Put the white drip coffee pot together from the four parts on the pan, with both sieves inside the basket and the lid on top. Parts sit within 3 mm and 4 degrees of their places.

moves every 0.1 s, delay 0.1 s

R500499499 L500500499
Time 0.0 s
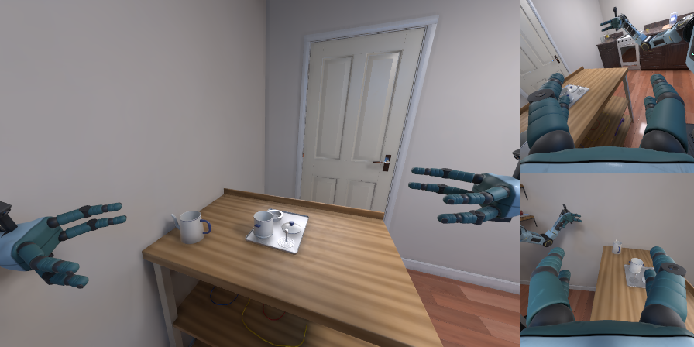C517 R583533337406507532531489594112t519434631i519566631m481566631r481434631e609583271 L424551323598507517515527405112t519566631i519434631m481434631r481566631e389600262 E502517

B503499499
B510498496
B520496493
R501502502 L501500502 B530494489
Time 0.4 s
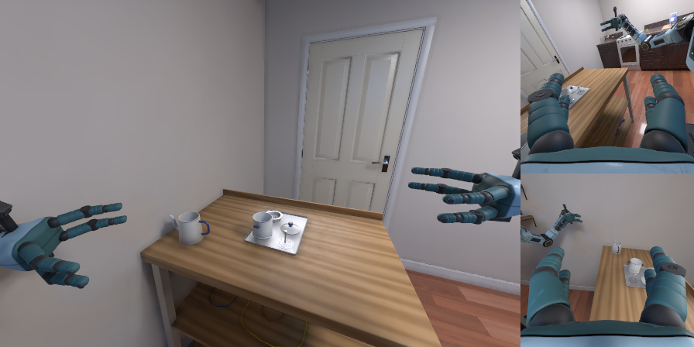C516 R583532337406507532531489594112t519434631i519566631m481566631r481434631e609583272 L424551324598507517515528405112t519566631i519434631m481434631r481566631e389600262 E502517

B539492486
B547490483
B552489481
B556488480
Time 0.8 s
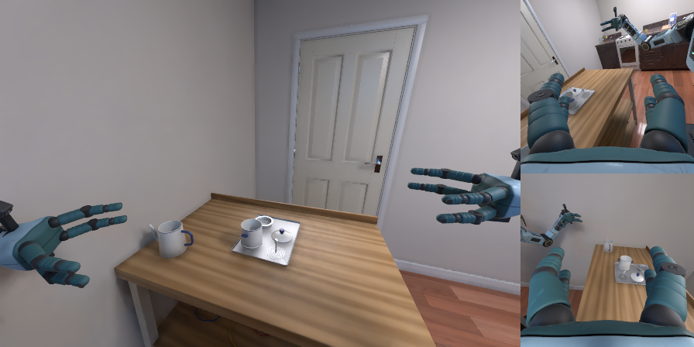C517 R583533337406507532532489594112t519434631i519566631m481566631r481434631e609583270 L424551324598507517515527405112t519566631i519434631m481434631r481566631e388600259 E502517

B558488479
B558487479
B556488479
B553489481
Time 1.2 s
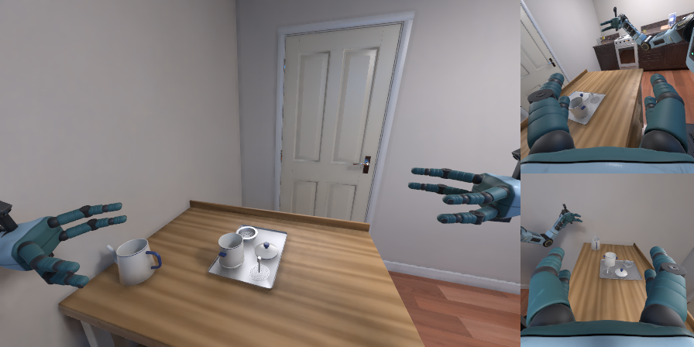C517 R583533337406507532531489594112t519434631i519566631m481566631r481434631e608583269 L424551323598507517515527405112t519566631i519434631m481434631r481566631e388600258 E502517

B548490483
B541491485
B532493488
B522496492
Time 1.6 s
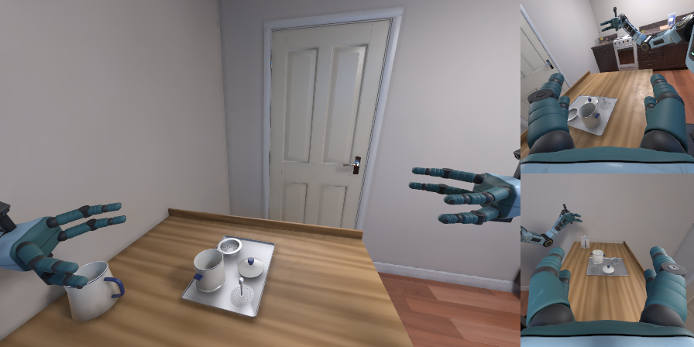C517 R583533336406507532531490594112t519434631i519566631m481566631r481434631e609583269 L424551323598507517515527405112t519566631i519434631m481434631r481566631e388600259 E502517

B512498496
hold
hold
hold
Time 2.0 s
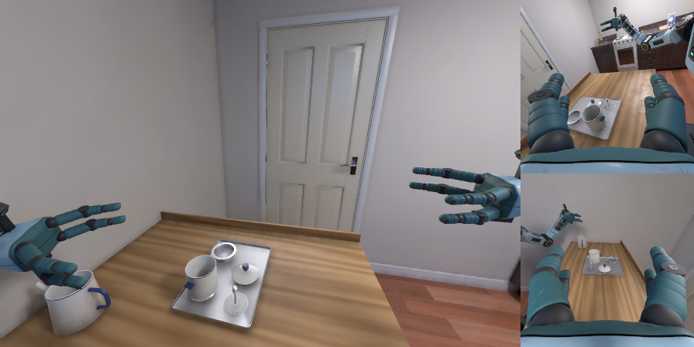C517 R583533336406507532531489594112t519434631i519566631m481566631r481434631e610583271 L424551323598507517515527405112t519566631i519434631m481434631r481566631e389600262 E502517

hold
hold
hold
hold
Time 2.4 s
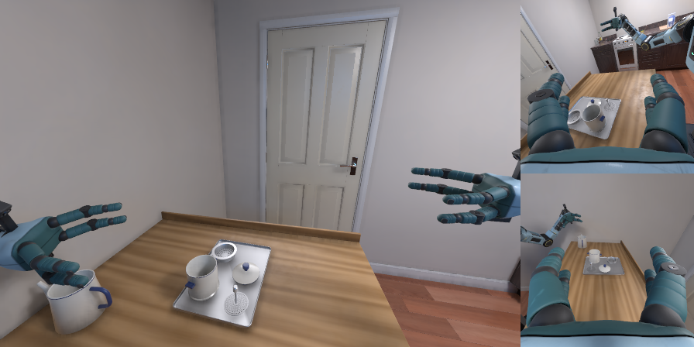C517 R583533337406507532531489594112t519434631i519566631m481566631r481434631e609583271 L424551323598507517515527405112t519566631i519434631m481434631r481566631e389600262 E502517

hold
L506505505498498502500
L512510513496495504500
L518514520493491507500
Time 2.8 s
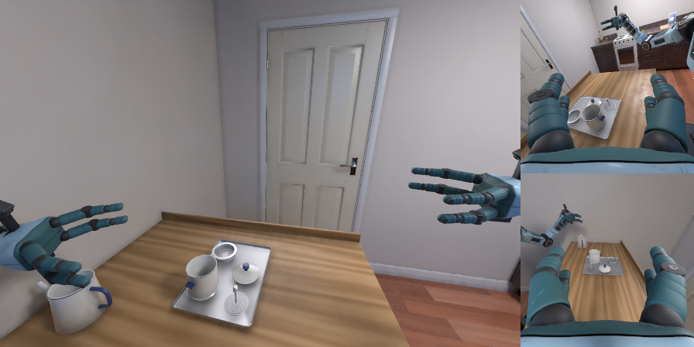C517 R583533337406507532531489594112t519434631i519566631m481566631r481434631e609583271 L425552324598508518515526405112t519566631i519434631m481434631r481566631e389600262 E502517

L520516522491488509500
L521517522489486511500
L521518522488486511500
L520518522488485512500
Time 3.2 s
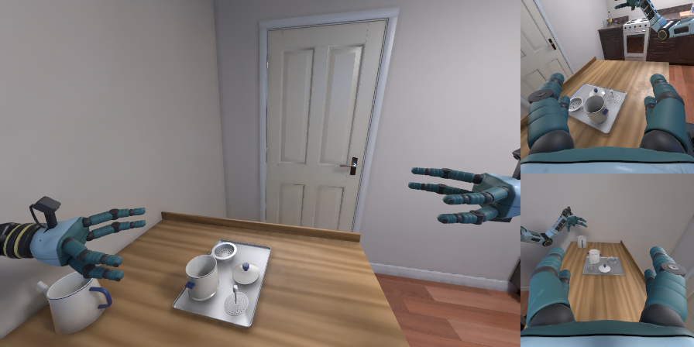C517 R583533337406507532531489594112t519434631i519566631m481566631r481434631e609583271 L433559334592523531527517405112t519566631i519434631m481434631r481566631e387598261 E502517

L521518523488485512500
L521518523488485512500
L521517523489485511500
L521518522489485511500
